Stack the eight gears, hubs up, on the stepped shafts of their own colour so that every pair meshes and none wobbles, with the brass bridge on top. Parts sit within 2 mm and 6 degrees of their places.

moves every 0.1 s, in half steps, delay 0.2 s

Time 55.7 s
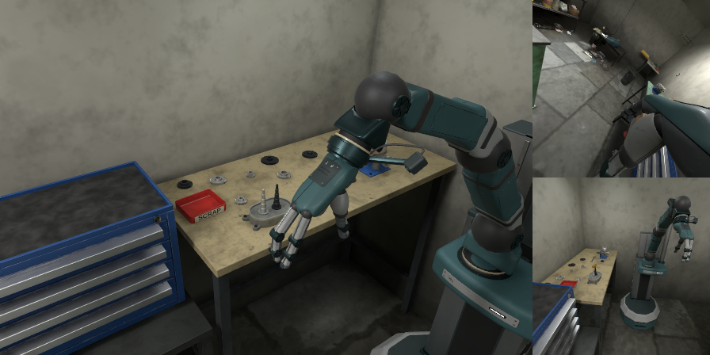C531 R524602364500600500418500442096t515488623i521606624m504606625e611591428

B504500550
B503500545
R498500501 B503500539
B502500534
B502500528
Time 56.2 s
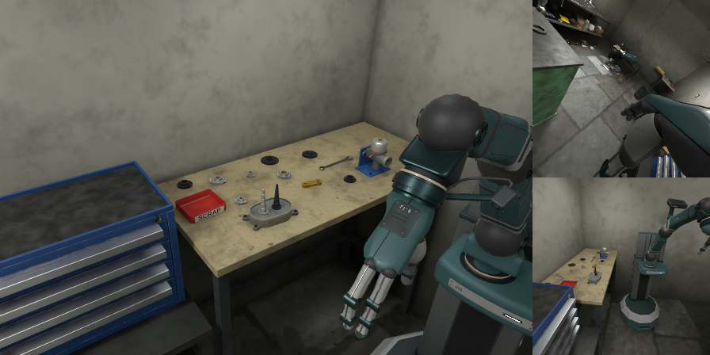C531 R543602340500600500430500429096t515488623i521606624m504606625e616591419

B501500522
B501500515
R499500503 B501500509
B502500502
R498500501 B507500492
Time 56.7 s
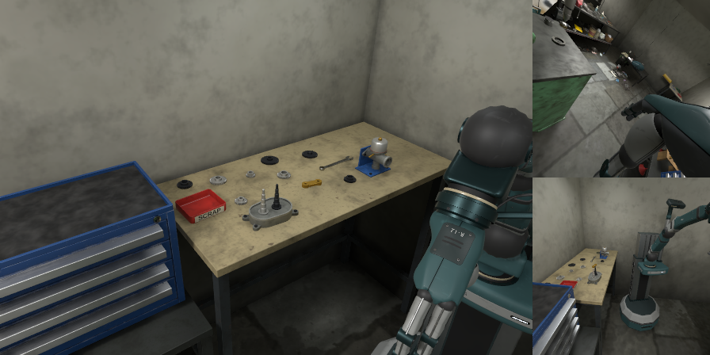C531 R551602331500600500435500424096t515488623i521606624m504606625e619591415

B516500479
B526499465
R495502498 B536499453
R496500502 B545498443
B552497434
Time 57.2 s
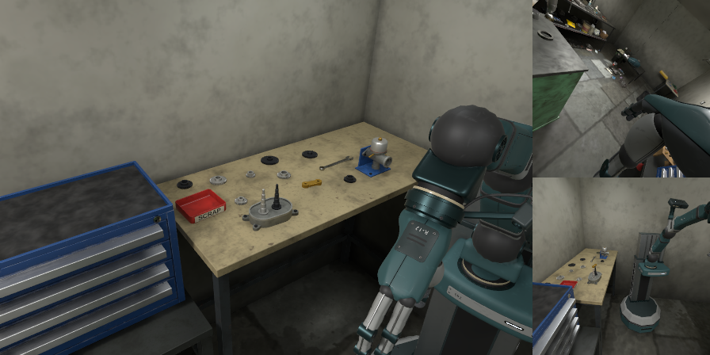C531 R534602334499600500429500430096t515488623i521606624m504606625e608591411

B557496426
R496502502 B561496423
B563495421
R498500501 B564495420
B563495422
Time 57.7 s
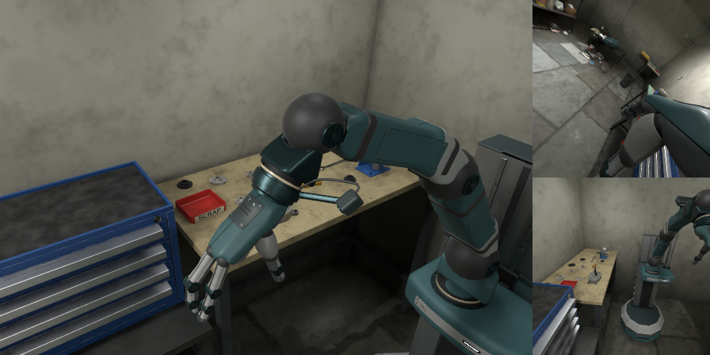C531 R477602355500600501411500454096t515488623i521606624m504606625e575591407

B559496427
B554496433
B548497441
B541498450
R502500499 B532498461
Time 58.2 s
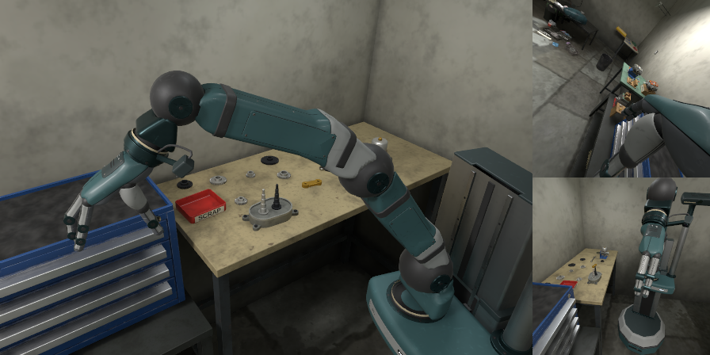C531 R437602382500600501403500475096t515488623i521606624m504606625e541591411

B521499473
R504498500 B511499487
R506496498
hold
R500500500
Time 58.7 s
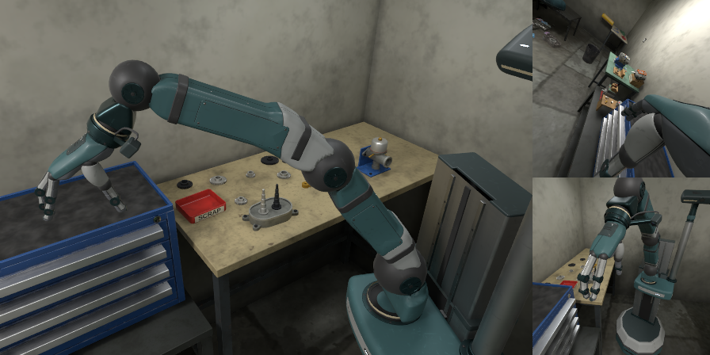C531 R425602393500600501401500484096t515488623i521606624m504606625e530591414

hold
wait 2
B500500500
Ri499500500m500491500
Ri497500500m500470494
Ri495500500m501447474
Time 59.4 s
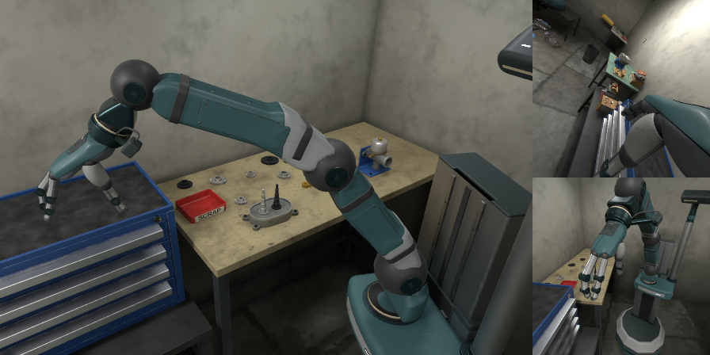C531 R425602393500600501401500484096t515488623i521606624m504606625e530591414

Ri495500500m502449453
Rm502469457
Rm501490474
hold
hold
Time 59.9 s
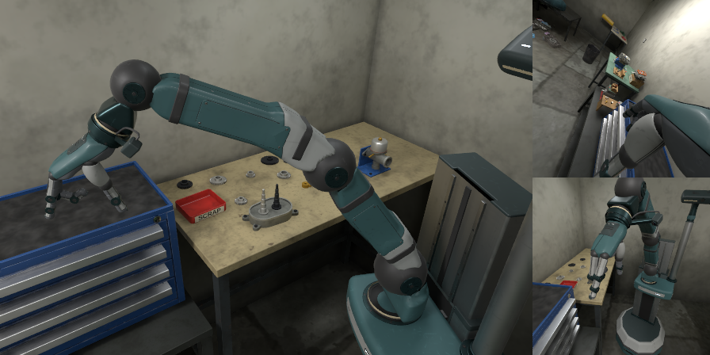C531 R425602393500600501401500484072t515488623i515605624m506544579e530591414

hold
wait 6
R500504511500502500500t500509502i500485502
R500508522500504500500t500511501i500483498
R503516542498510501500t500513501i500485496
R502522562498514501500t500510497i500488485
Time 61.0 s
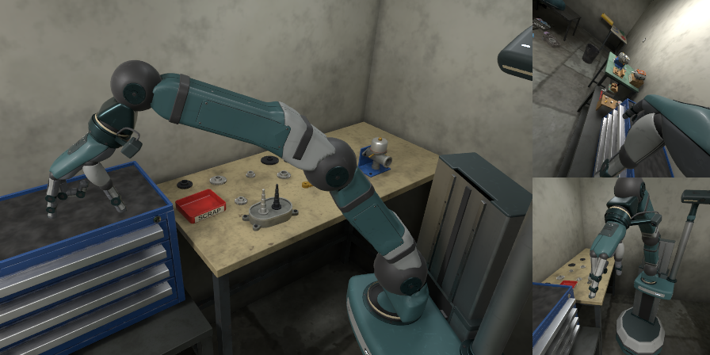C531 R425603395500600501401500485058t515495625i515593625m506544575e532590415

R505530583498518501500t500510492i501489485
R505536598498520501500t500512484i501490488
R506538606498522501500t501510485
R505538609498524501500t501511489i500497499
R503540610498524501500t499502500i500496499m500500499
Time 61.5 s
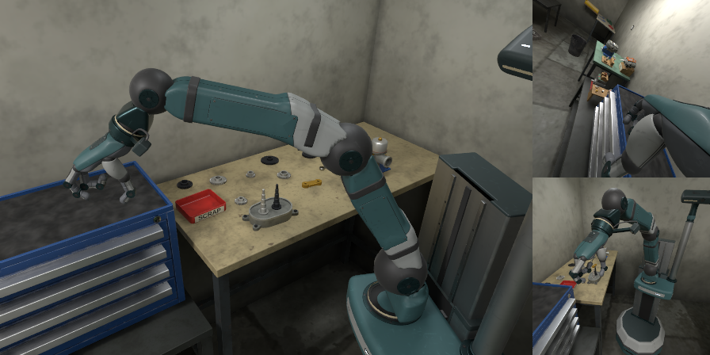C531 R426611416499600498400499501031t516513611i516575608m506544575e540585421

R505540609498522501500t500508501i502489497m500500497
R505540609498522501500t500504499i500499500m500500499
R505540609498522501500t501510495i501494499m500500499
R505540609498524501500t500497498i499504502m500500502
R505540609498522501500t500499499i500499500m500500501
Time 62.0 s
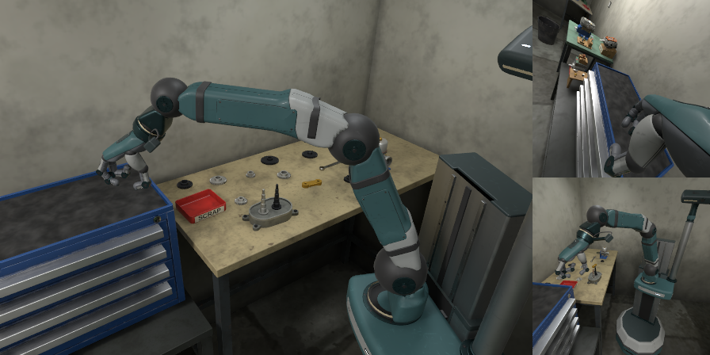C531 R427622443498600496402499522018t516523607i517569607m506544573e543584427

R506538611499522503500i499504501m500500501
R506540611499522503500
R507538608499522503500
R507540608498522501500
R507540608498520501500
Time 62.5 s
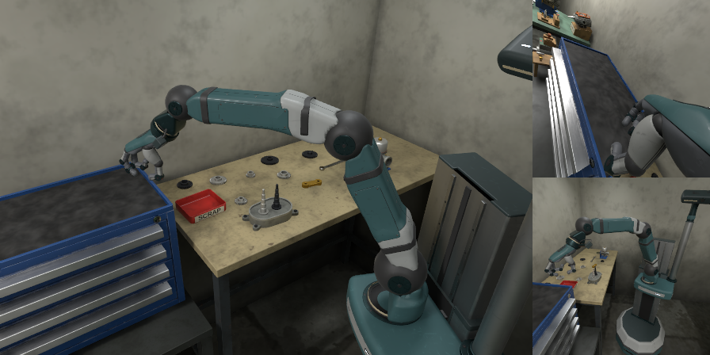C531 R428632470496600495409498541020t516522606i517572607m506544574e541586435

R506540606499520503500
R506542606499520503500
R508544605499520503500
R506546606499518503500
R507548603499518503500
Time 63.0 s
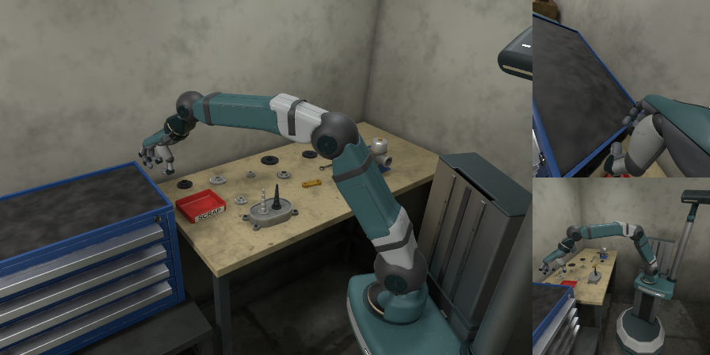C531 R429643497493600494418498558020t516522606i517572607m506544574e536591444

R506550602499518503500
R506552602499518503500
R507554599499516503500
R507556599499516503500
R506556597499516503500
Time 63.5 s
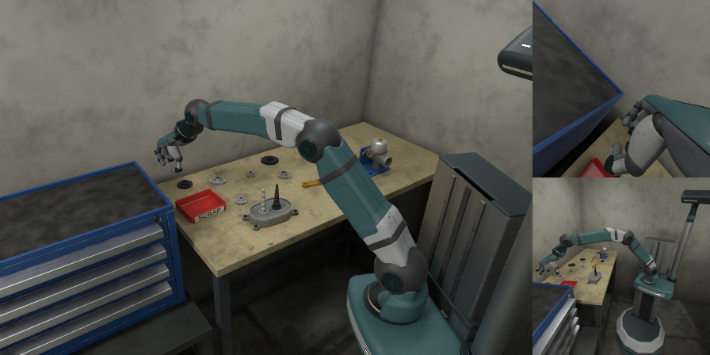C531 R430656523491599494428498570020t516522606i517572607m506544574e530601457

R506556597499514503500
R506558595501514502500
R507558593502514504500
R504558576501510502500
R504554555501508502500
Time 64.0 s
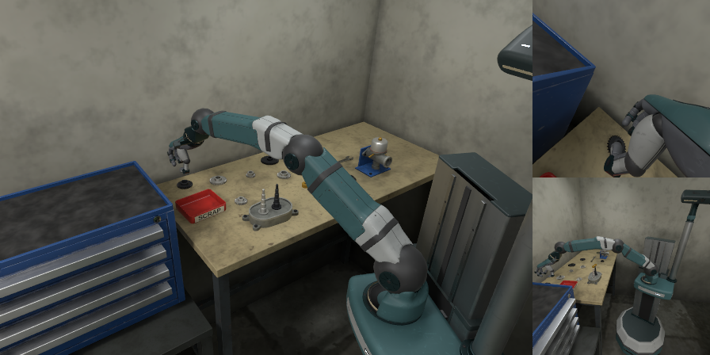C531 R431671548488599494438497579020t516522606i517572607m506544574e524618471

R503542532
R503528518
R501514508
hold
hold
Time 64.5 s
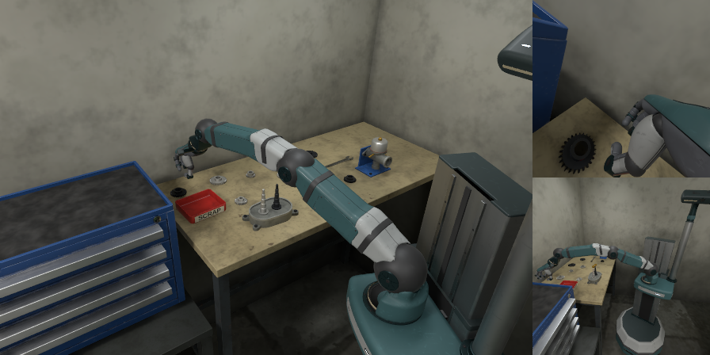C531 R432681556487599495441497581020t516522606i517572607m506544574e522628476

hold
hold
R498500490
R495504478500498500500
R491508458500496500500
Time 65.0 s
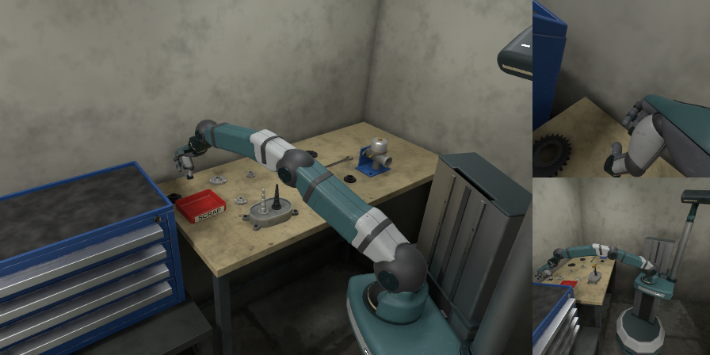C531 R431681556487599495441497581020t516522606i517572607m506544574e522627476

R488512442500492500500
R486512432500492500500
R484512433500492500500
R487510449499494498500
R492506466499496498500
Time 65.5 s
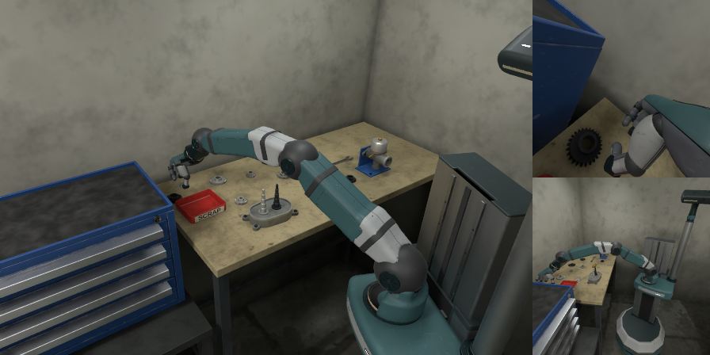C531 R428684542487599494436496577020t516522606i517572607m506544574e523617469

R496504484
hold
R499500498500500500500
hold
hold
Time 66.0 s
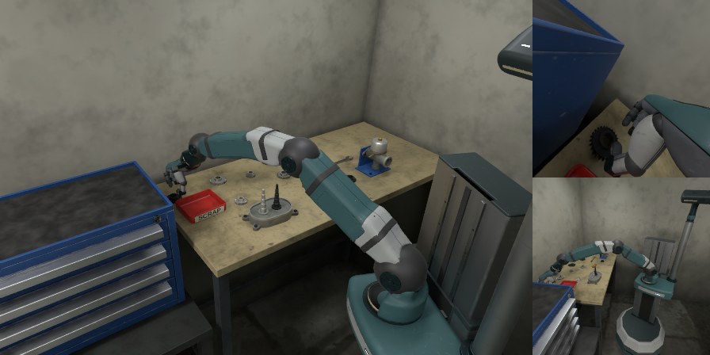C531 R427685537487599493435497576020t516522606i517572607m506544574e523615467

R497500497498502501500
R491502495497504503500
R485502489496506506500
R480504484495508509500
R478504483493510509500
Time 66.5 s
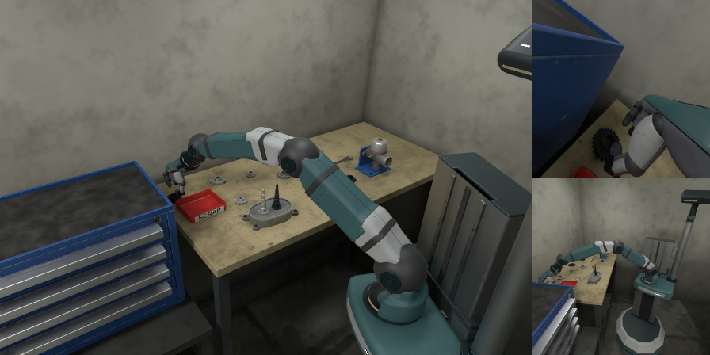C531 R425685536484598491437497578020t516522606i517572607m506544574e522616466

R478504483491510510500
R484510487494508507500
R490518491496504506500
R496520495499502503500
R499518498
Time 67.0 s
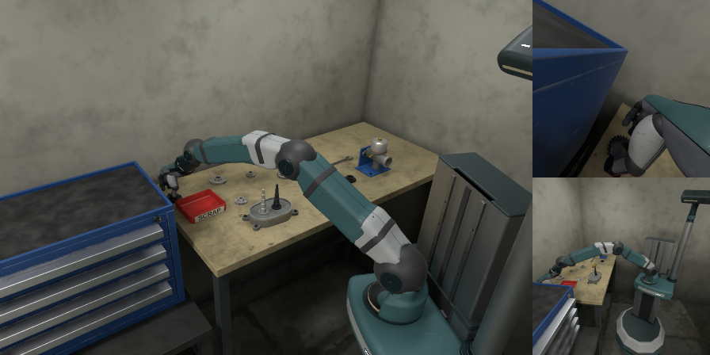C531 R421688532477597488443497582020t516522606i517572607m506544574e520617465

R502510504
R501504508500502500500
R504500514
R505500517500502500500
R507500521500504500500
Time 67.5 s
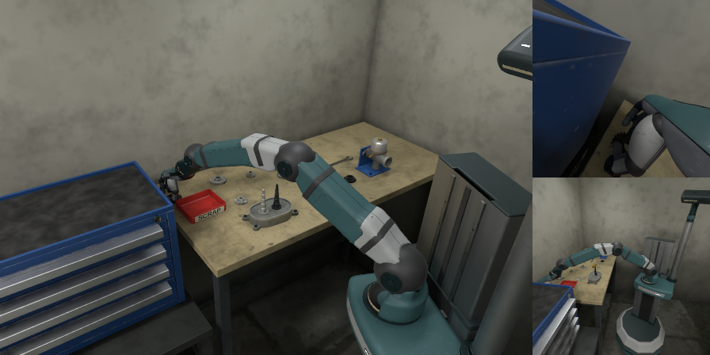C531 R421690534477597488444497583020t517522606i517572607m506544574e520618466

R507500521
R504500516500502500500
R502498510
R502494504
R503486501
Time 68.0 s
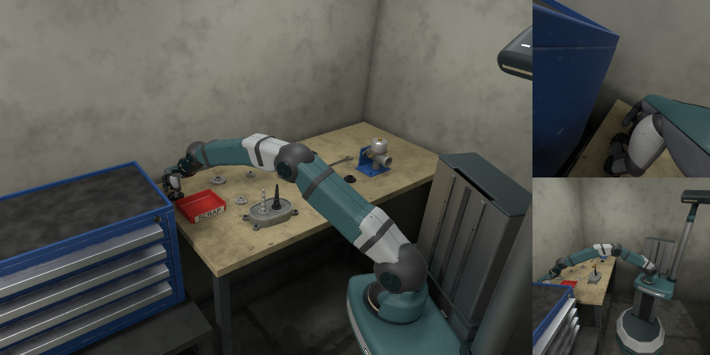C531 R422690538477597488446497584021t517522606i517572607m506544574e520620468

R504478500502498499500
R506476499503494497500
R511482500506490493500
R516492502507488491500
R519498503507488491500
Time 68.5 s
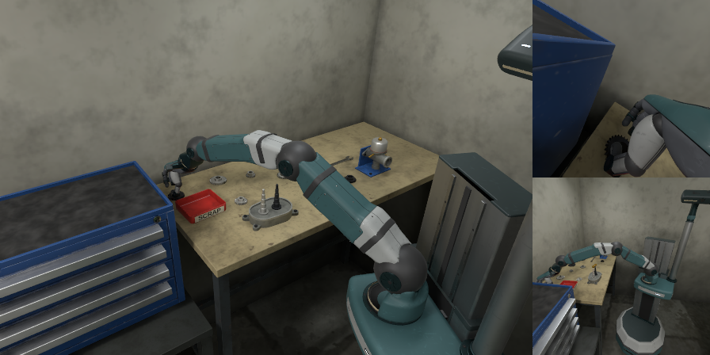C531 R424685538480597490443496582020t517522606i517572607m506544574e521618467

R517498504505490491500
R513498501504492494500
R509500501502494495500
hold
hold
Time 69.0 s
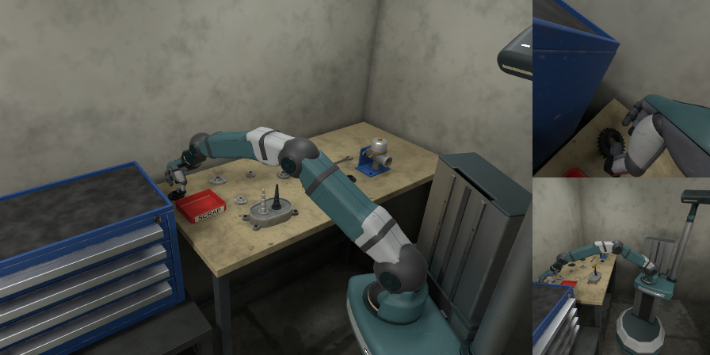C531 R428685539487599493436497577020t517522606i517572607m506544574e523616467

hold
hold
R499508498
R499516498
R498522496
R498520496
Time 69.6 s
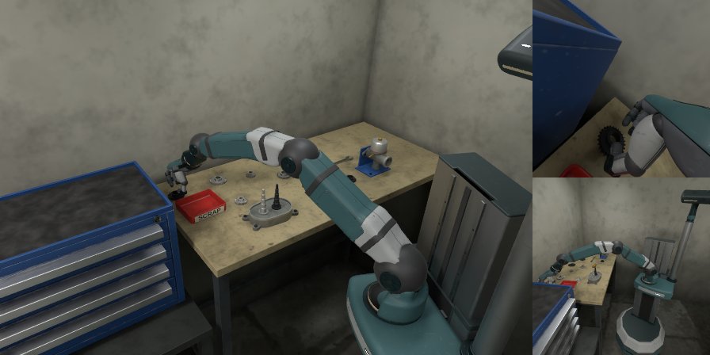C531 R428687539488599493436497576020t517522606i517572607m506544574e522617468

R499514498
R499508498502498499500
R500504500
R500502500500500500500
hold
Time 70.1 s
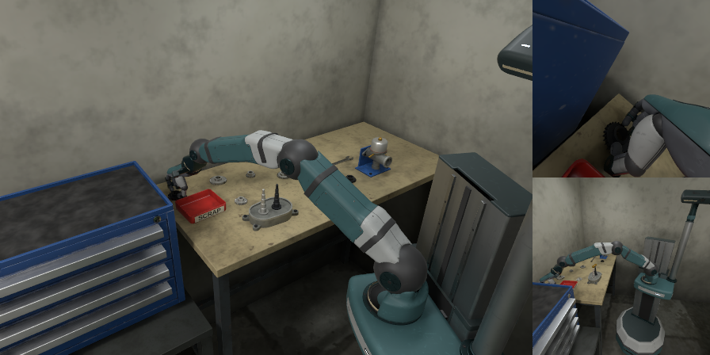C531 R428690538488599493435497576020t517522606i517572607m506544574e522617468

R500500500t501505500i501495500
hold
Ri501495500
Rt499498500i500495500
Rt500500499i500498499
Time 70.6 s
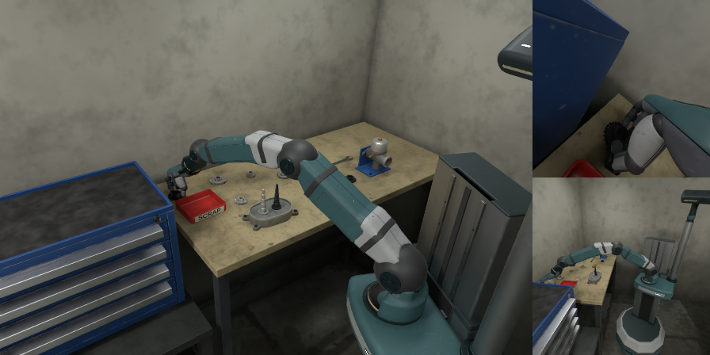C531 R428690538488599493435497576015t517526606i518568608m506544574e522617468

Rt500506498i501493497m500500497
Rt501513496i502489495
Rt501513496i502489495m500500497
Rt501513496i502488495m500500497
Rt501509497i501492497m500500497
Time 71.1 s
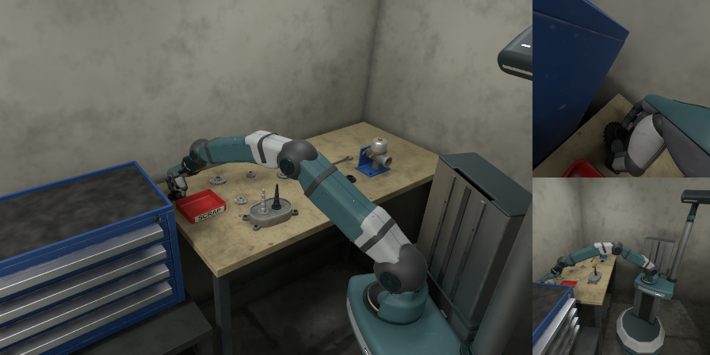C531 R428690538488599493435497576013t517526606i517566607m506544571e522617468

R500496500t501506498i501493498m500500497
R500486500m500500497
R500466500m500500497
R502444499m500500497
R519432494
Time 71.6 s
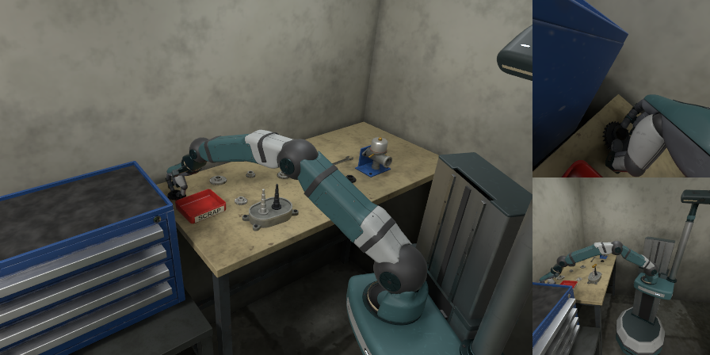C531 R428687538488599493435497576013t517526607i517566608m506544566e522616467

R550430485500504500500t501508497i502492497m500501498
R578436478500506500500t501509496i502491496
R595448473500506500500t501511495i502489495m500501498
R601460472500508500500t501512494i501488494
R605462471499508498500t501514494i502487494
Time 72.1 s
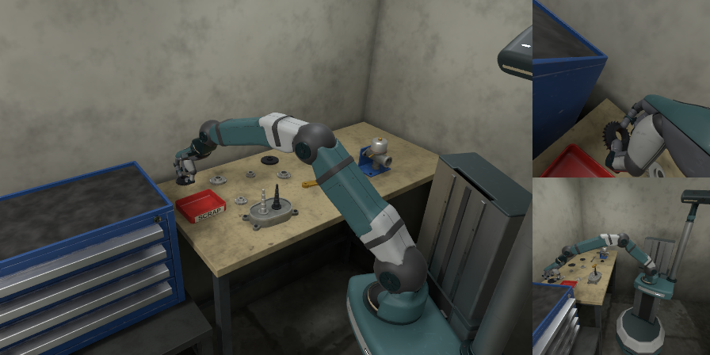C531 R442671534487599494438496578014t517526607i518566608m506545563e534600460

R608462472499508498500i503486493
R605462471499508498500t502515493
R606466473499510498500
R608468472499510498500
R609476471499512498500
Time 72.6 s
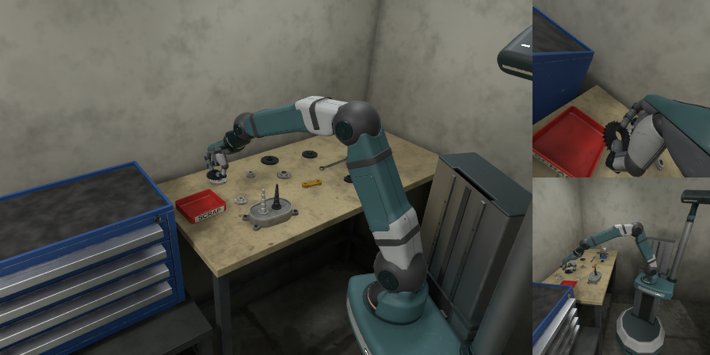C531 R468662526486599495444496583013t517527607i519566608m506545562e553584447

R611486470499512498500
R611494470499514498500
R612498472499516498500
R604498473499514498500
R592500476499514498500
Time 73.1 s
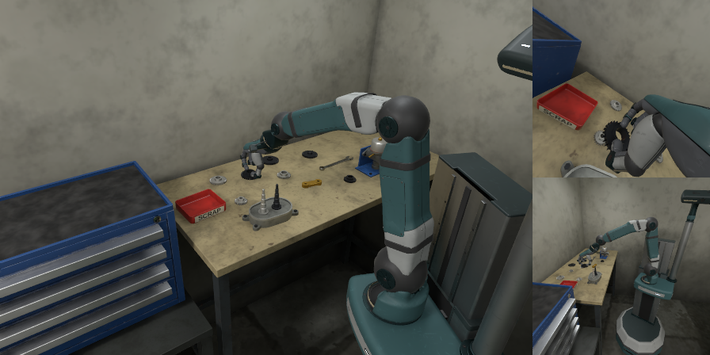C531 R499658518485599497455496589013t517527607i519566608m506545562e571577430

R567506484499510498500
R541514494499506498500
R519514498
hold
hold
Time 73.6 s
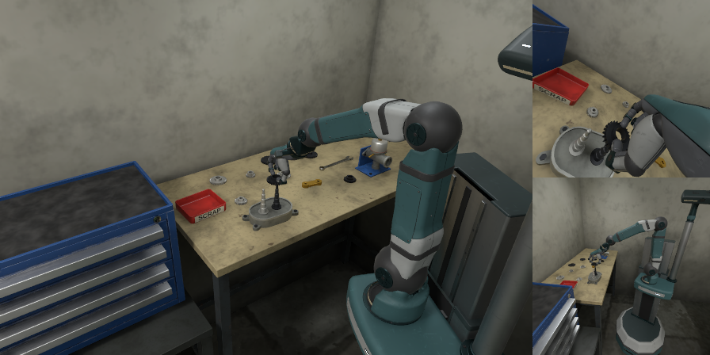C531 R511660514486599498461496592013t517527607i519566608m506545562e578576422

R501500502
hold
hold
R502508499
R502518499
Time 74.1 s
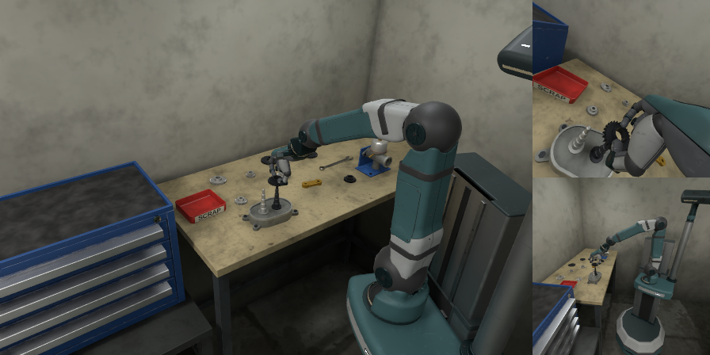C531 R511660514486599498461497592013t517527607i519566608m506545562e578576422

R500532500
R500542500
R500548500
R500550500
R500546500
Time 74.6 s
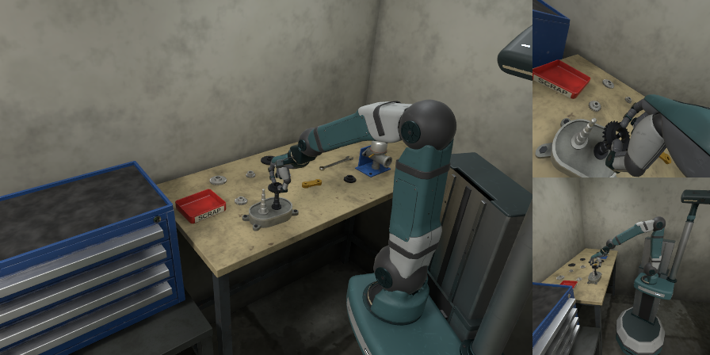C531 R511669514486599498461497592013t517527607i519566608m506545562e575576425

R500540500
R500532500
R502528499
R500522500
R500520500
